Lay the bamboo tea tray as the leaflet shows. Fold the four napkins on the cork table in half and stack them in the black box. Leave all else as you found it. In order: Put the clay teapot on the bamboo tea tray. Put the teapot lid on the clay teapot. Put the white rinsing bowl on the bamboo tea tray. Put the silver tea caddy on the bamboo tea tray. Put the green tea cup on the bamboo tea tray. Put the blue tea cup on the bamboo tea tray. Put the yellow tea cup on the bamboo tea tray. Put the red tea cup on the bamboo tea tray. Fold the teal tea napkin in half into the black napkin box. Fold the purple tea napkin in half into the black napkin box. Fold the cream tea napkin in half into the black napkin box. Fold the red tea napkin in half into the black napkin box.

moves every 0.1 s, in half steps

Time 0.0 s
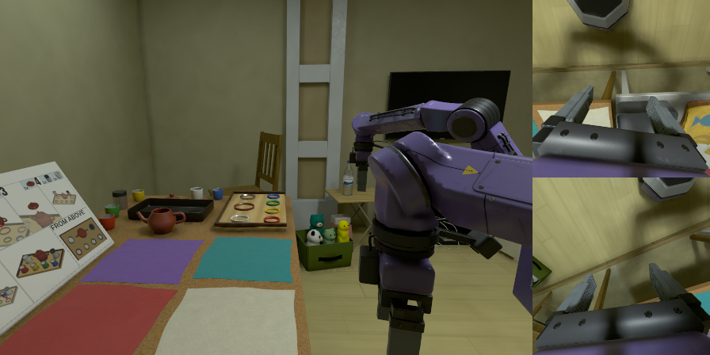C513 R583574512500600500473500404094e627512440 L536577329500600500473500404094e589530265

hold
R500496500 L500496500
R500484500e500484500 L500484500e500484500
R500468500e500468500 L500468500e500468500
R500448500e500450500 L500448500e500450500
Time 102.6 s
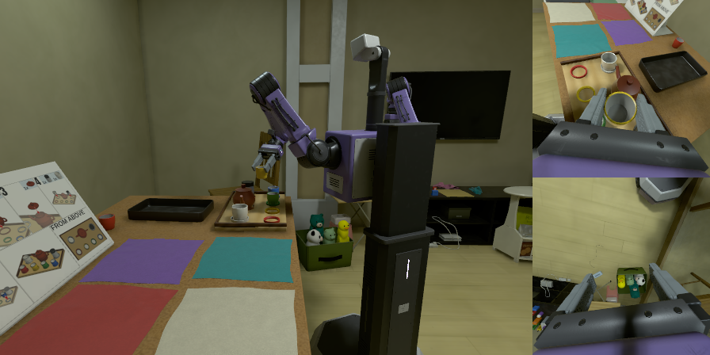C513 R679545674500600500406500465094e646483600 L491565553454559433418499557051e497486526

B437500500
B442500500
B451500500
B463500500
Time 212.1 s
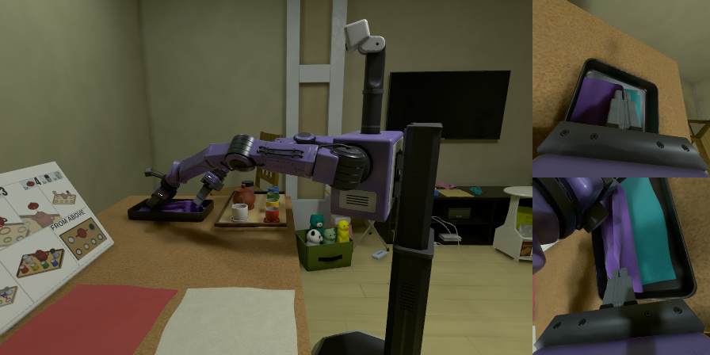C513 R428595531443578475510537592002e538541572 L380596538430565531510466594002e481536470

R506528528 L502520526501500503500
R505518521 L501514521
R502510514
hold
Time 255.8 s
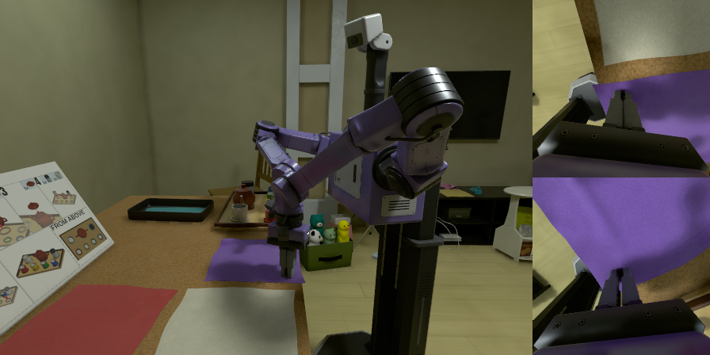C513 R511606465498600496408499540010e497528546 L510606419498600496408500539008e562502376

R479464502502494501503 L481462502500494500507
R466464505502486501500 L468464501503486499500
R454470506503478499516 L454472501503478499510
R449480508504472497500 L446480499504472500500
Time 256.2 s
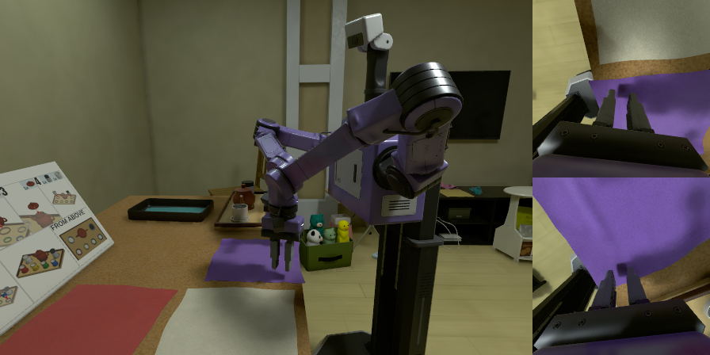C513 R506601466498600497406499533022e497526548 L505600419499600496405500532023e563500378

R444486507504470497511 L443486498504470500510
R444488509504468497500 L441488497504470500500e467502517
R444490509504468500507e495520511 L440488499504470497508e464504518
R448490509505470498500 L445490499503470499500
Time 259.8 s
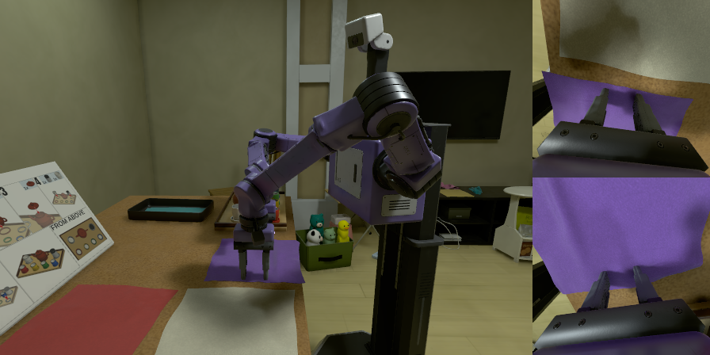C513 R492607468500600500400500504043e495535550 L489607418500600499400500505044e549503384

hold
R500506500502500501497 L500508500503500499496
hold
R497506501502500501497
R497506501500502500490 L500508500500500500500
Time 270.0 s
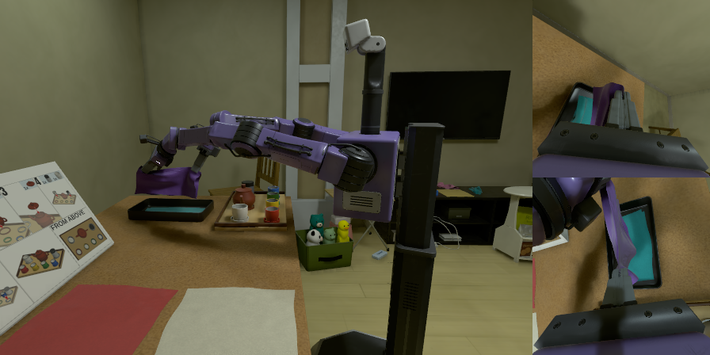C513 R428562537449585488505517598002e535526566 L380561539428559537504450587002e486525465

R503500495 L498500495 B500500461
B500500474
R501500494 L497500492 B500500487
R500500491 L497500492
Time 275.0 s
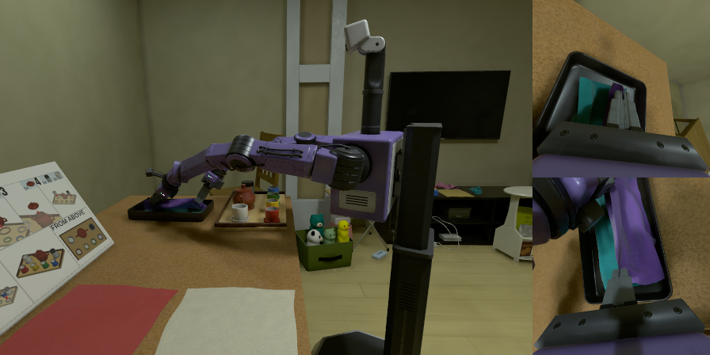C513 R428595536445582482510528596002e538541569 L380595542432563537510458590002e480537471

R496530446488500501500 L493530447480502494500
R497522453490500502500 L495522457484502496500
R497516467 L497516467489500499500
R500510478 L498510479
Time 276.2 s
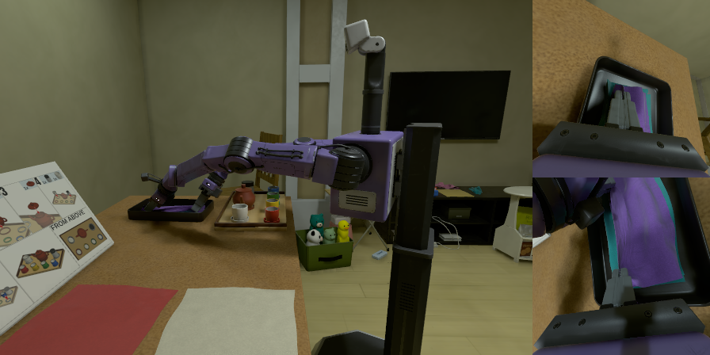C513 R427600527444580477510534594002e538546564 L379600533433568530509468594002e479537468

R503500495497496501500 L496496491493496501500
R501498494 L497496489492496503500
R501498494497494501500 L497496487492494503500
R501498494497494501500 L497496485492494503500e500496500
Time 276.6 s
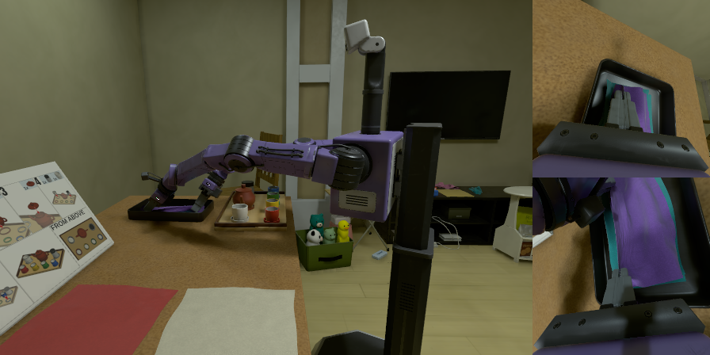C513 R427600526444579474507535593002e538546564 L379600531432569526508472596002e480536468

R501500494497494501500 L497498485490494502500
R501500494497496501500 L497498485491494500500
R501498494497496501500 L498500486491494500500
R500498496497496501500 L497498487493494501500
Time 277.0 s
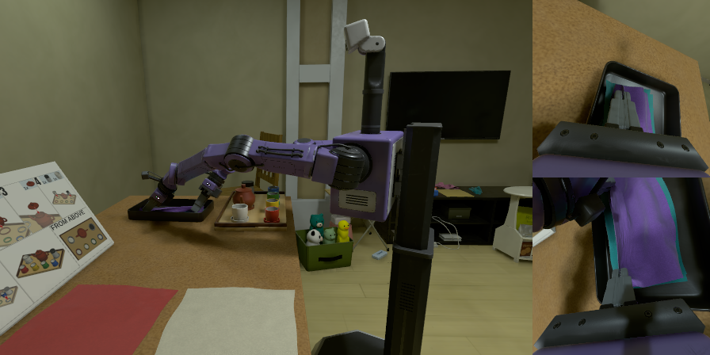C513 R427600525445578472505537593002e538547563 L379600529432570521505476597002e480536469

R502498496
hold
hold
hold
R500502500499498502500 L499504497
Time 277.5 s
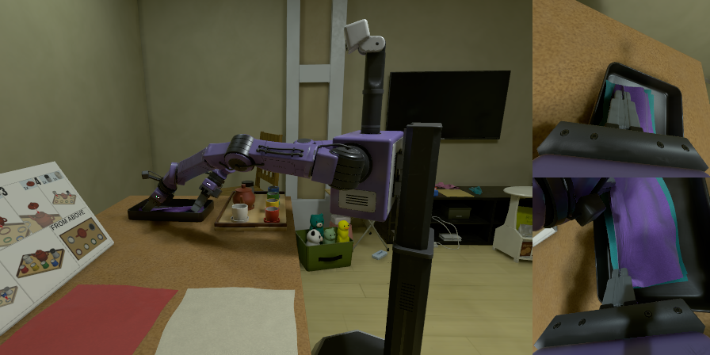C513 R427600525445578471504537593002e538547564 L379600528431570519504477597002e480536469

R502506501 L498508499
R503506504 L498510504
R502506505500502500500 L500508509502502501500
R503504508503504499500 L500504513504504502500
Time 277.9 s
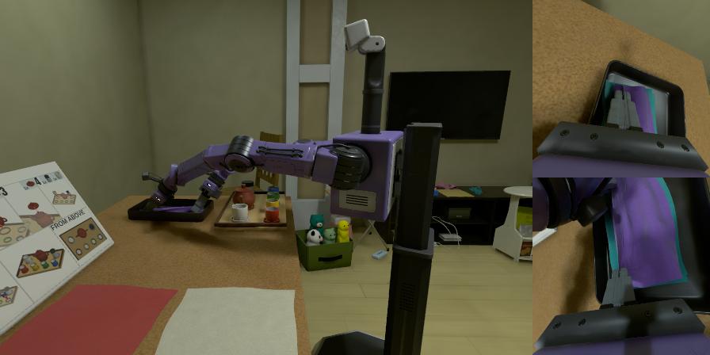C513 R427601525444578471503538593002e538547564 L379601529431570519504477597002e480536469

R503502508 L499500515506506501500
R503500508504506497500 L499500515506506501500
L499500515506506501500
R502500505504506497500 L499500515506506501500
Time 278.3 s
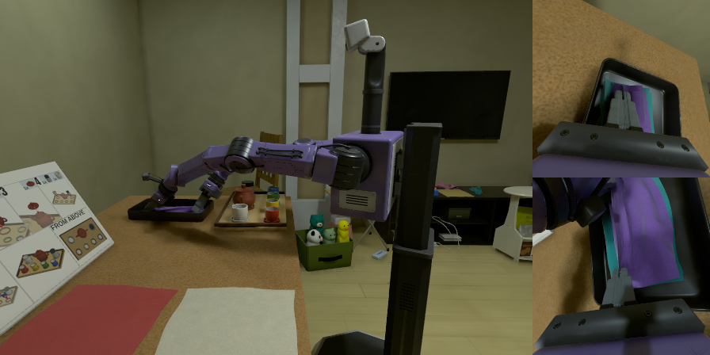C513 R427601526444579473506536593002e538547564 L379601531432569524507474596002e480537469

R502500505 L499500515504506500500
R502500505503506499500 L500500513504506500500
L499500511504504500500
hold
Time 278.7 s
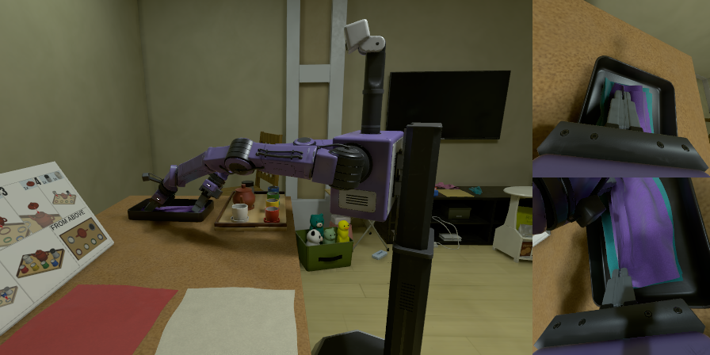C513 R427601527444579476509535593002e538546564 L379601533433569527510472595002e480538469

hold
hold
R502500501501500498516 L497498501500500500516
hold
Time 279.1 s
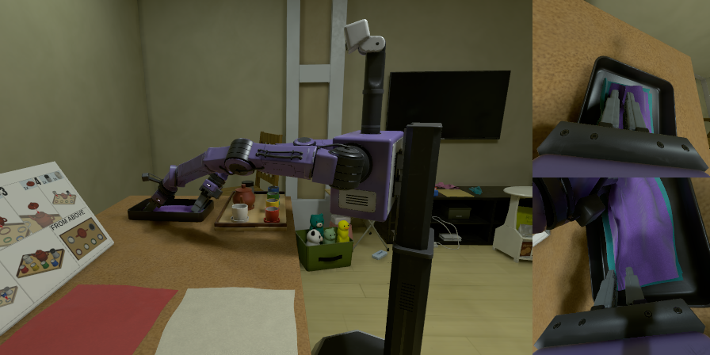C513 R427601527444579476509535593018e538546564 L379601533433569528510471595018e480539469

hold
R500500500500500500500 L502498501
hold
hold
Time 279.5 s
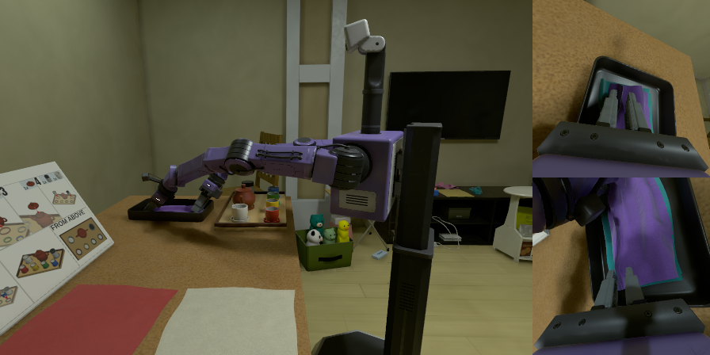C513 R427601527444580476509534593018e538546564 L379601533433569528510471595018e480539469

hold
L500500500
R500498500
R501494498499502502500 L501496498
R500490496498502504503 L502492496499500502503
R498480490497502505500 L501480489497500501500
R497470487495502504500 L501470485495500502500
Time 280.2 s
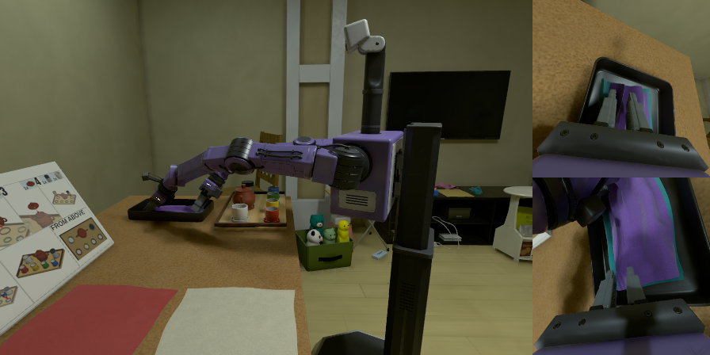C513 R427600526443579476510535593021e538545565 L379600533433569528510472595021e480537469

R497460483495502504500 L500460482493500501500
R497454483 L499454484491500500500
R498452486 L500454487490500502500
R499454488499500502500 L500454491492500503500
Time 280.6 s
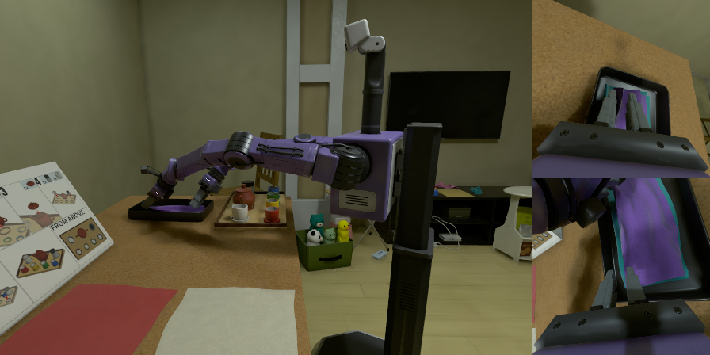C513 R427594524441577475510537592021e538542565 L379594530432569525510475596021e480533467

R501464494 L501464494494500504500
R502474496 L499472497495500504500
R500484500 L501484498
hold
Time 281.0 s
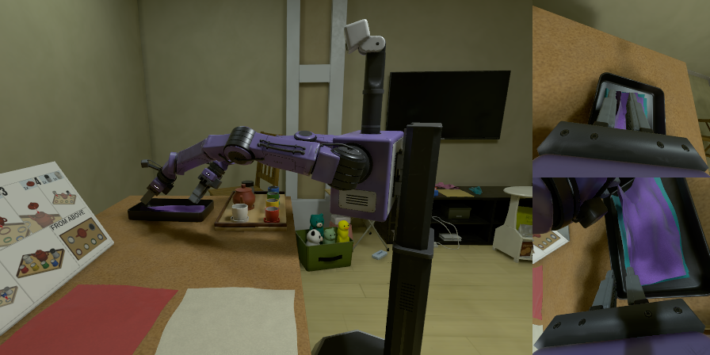C513 R427589523441577475509537592021e538539565 L379589530431569523511479597021e480530466

R500496500 L500496500
hold
hold
hold
R504494505501498498500 L501502503498500499497
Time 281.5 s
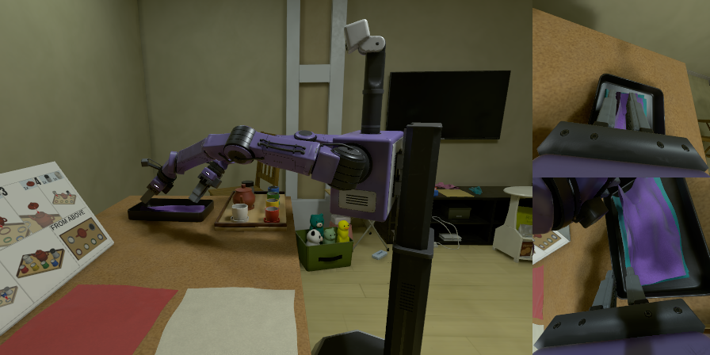C513 R427589523441577475509537592021e538539565 L379588529431569522511479597021e480529466

R509486509502496496500 L501502507497500501491
R517474515505494494500e507488522 L503504513495498502500
R525462522508490493504 L502506519491498504495
R534448531510486489500 L503510524488498505500
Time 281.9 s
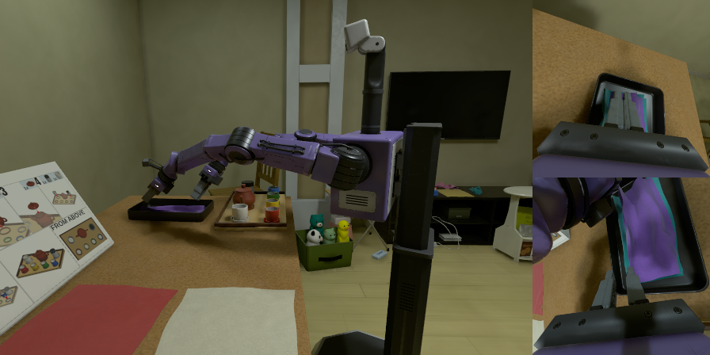C513 R429586525444579475508535593025e538537568 L379589531430569521510481598004e481530469

R541438539512482486503 L502512528487498507495
R543438542513480484500 L502516526485500508500
R546442542514480485500 L500520518485500508500
R544452541514480485500 L498524504485500508500
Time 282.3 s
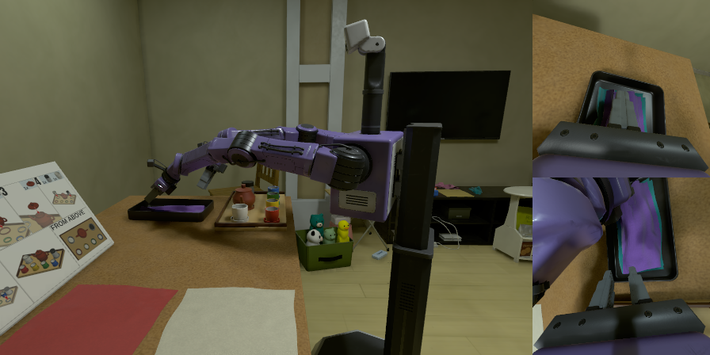C513 R435577531452584475501529596028e540531573 L379591535428567515510489599000e482534475

R543462538512482486505 L496528494487500507500
R540468536512482486500 L496528487488500505500
R537474537512484486503 L496526482488500505500
R536476534512484486500 L496524482487500504500
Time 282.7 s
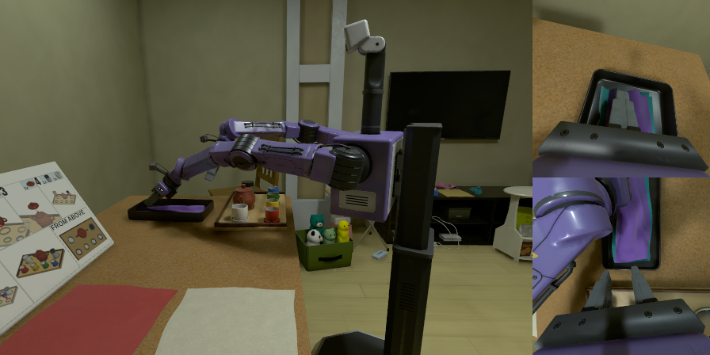C513 R441571537460589477494522597036e542528577 L379596533426566511511496599000e483537477

R536480534511484488503 L495520479487500504500
R535482533511484488500 L497518480487500504500
R533484533510486489503 L498516481487500503500
R530486529510488489500 L499516484489500503500
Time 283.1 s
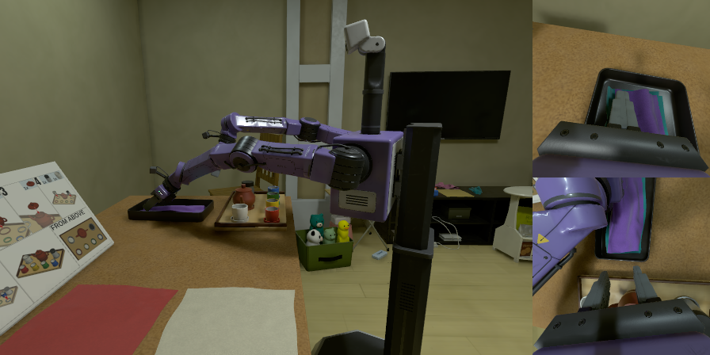C513 R446568542467592479487518598042e544525579 L378599530424565506511503599000e483538478

R527488525509490491500 L498514486
R523490521506490492500e502502510 L498512490495500502500
R516492517505492494500e502502505 L499510493
R510496512 L500508496
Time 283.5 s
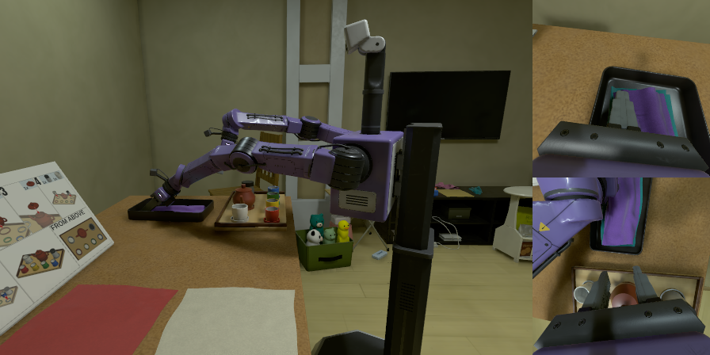C513 R450566545472594481482514597042e545524581 L378601529423564504511507599000e483539478

R506498505502498496503
hold
hold
hold
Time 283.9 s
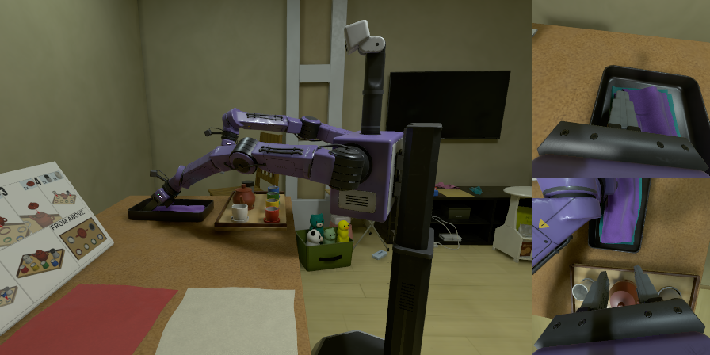C513 R451566546474595482482514597045e545524581 L378601528423564504511507599000e483539478

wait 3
R504498505503498499500 L504492502501500498500
R509496509504496497500 L508484502502500496500
R518492518505492494500 L512472504505500494500
R526488524506488492500 L518462505507498490500e493468478
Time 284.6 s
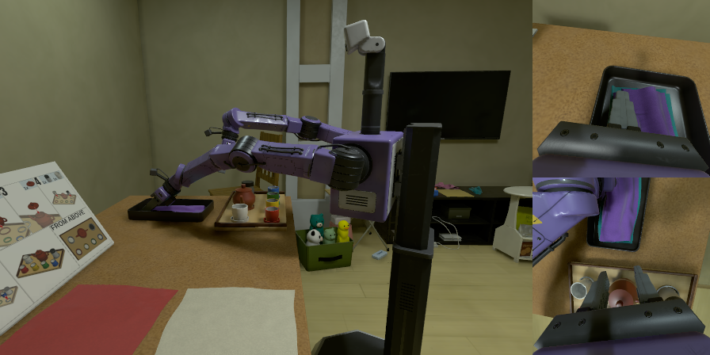C513 R452566547476595483480513597045e545524581 L379600529424565504511506599000e483537477

R531484527509486491500 L528456507509498487500
R532484525510486489500 L541458512508498484500
R526488515509488491500 L557468516506500480500
R521494504508490493500 L570484518501500480500
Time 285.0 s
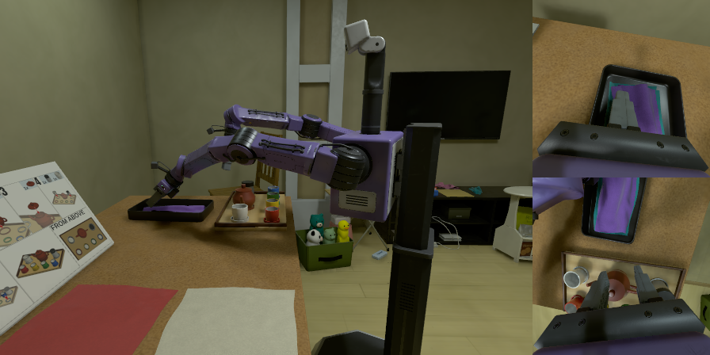C513 R456564551481597486474509596045e546522583 L384594530429570506510501599000e482530473

R514500494506490496500 L571502511497500480500
R511502488504492497500 L562518502492500485500
R509502487504492497500 L544528489490500488500
R506500488504494497500 L528532481488500492500
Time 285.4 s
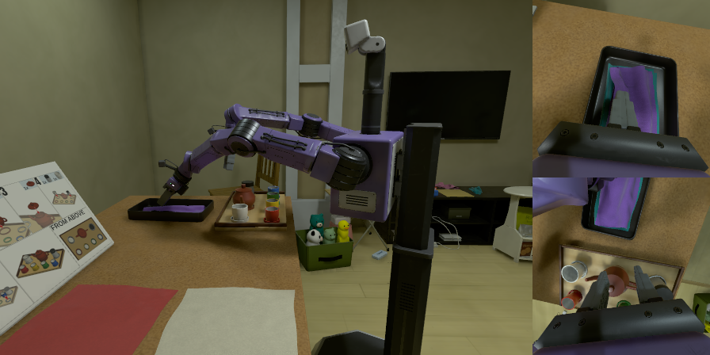C513 R458564550484598487470507595045e546522583 L393595531436576505510503599000e483524471

R505500489 L515532476488500496500
R505500489503496499500 L507530474489500499500
R505500491503496499500 L503526477491500500500
R504500493 L501522480491500500500
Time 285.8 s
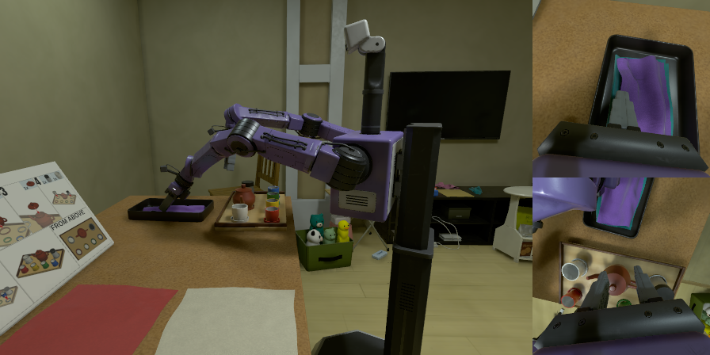C513 R459564548485598489468506594045e546521582 L395600527437578500510508599000e483525470

hold
L499508493
hold
hold
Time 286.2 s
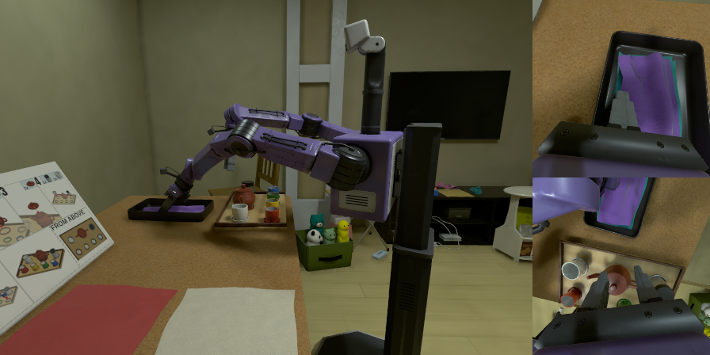C513 R459564548485598489467505594045e546521581 L395601526437578498510511599000e483525471

hold
R504500497500498500500 L502492501
R505502496 L502482501504500497500
R506502492503496499500 L504464502505500496500
R508502488504494497500 L504448502508498493510
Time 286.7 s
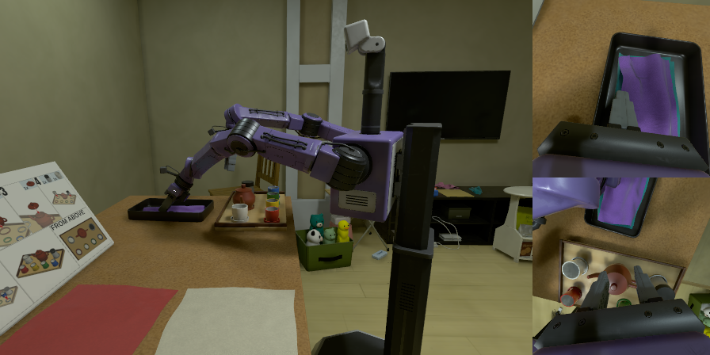C513 R460564547485598489466505594045e546521582 L395599526438578499510510599000e483524470

R508500484504492497500 L511434501510496489506
R509500482504490497500 L517428497512490486507e501472471
R509502482504492497500 L524430492510484480500
R510502485505492498500 L533436488509478478505
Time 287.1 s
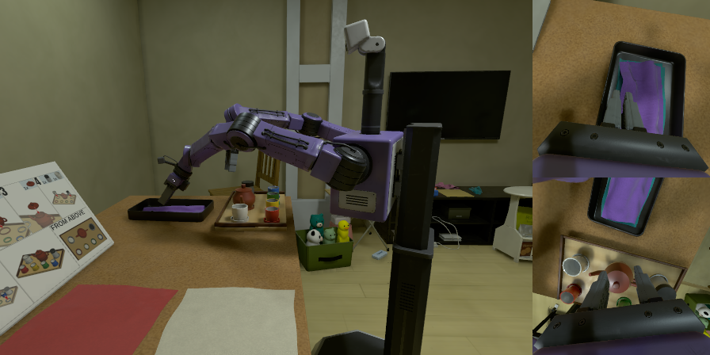C513 R461564544487599491462504592045e545521580 L397589526443582501507504600009e483520466

R508502488504494497500 L538444483508474475500
R507500490504494497500 L544450480508470475507
R507500490 L547454479507468474500
R507500490503494499500 L547456479507468474506
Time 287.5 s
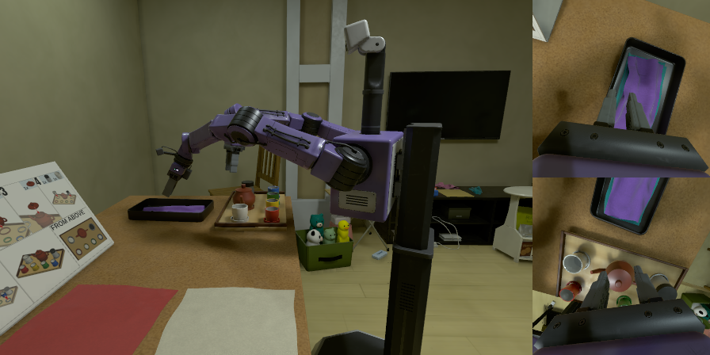C513 R462564543489599492459502591045e545520579 L403581523454589497492499600021e484515464

R505502489 L547456479507468474500
R505502489503494499500 L547454479507468472506
R505502489 L547454479507468472500
R507500490504494497500 L547454479506468471506
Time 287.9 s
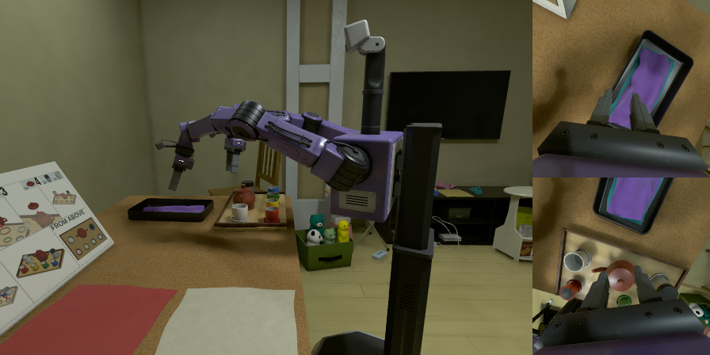C513 R463565541489599493456501590045e545520579 L410574520467594494476498597033e486512462

R506500492 L544456480505468473500
R506500492503496499500 L543458482506470476503
R504500493503496499500 L537464485504474479500
R504500493 L531470487505478482500
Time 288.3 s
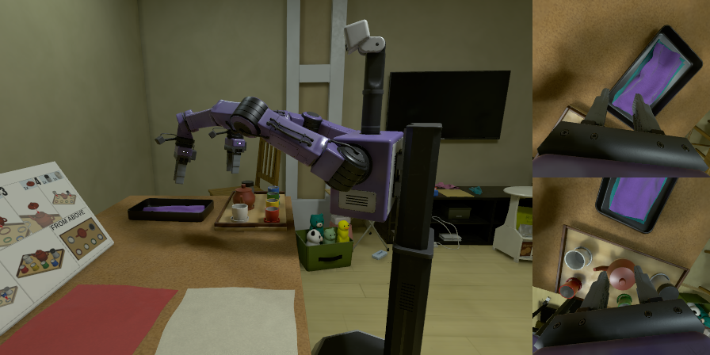C513 R464565540490599494454501589045e545520578 L417568517481598493460499592042e487509461

R503500495 L522478491503484486500
L517484493503488490500
hold
hold
